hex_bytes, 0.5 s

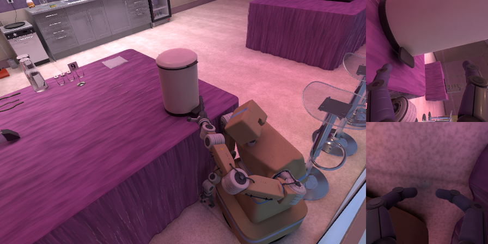R 48 1614 887, -6 100 -6, -73 0 69, 29, tips 0 -24 130, 0 22 130. L 22 762 1009, -14 12 98, 22 -97 15, 126, tips 0 75 146, 0 -74 147. Camera 1654, -6 64 76, 100 9 0

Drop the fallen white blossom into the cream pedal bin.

7E37FF8B18017C5800C32800800800800811803800800800800800800000800800800800800800
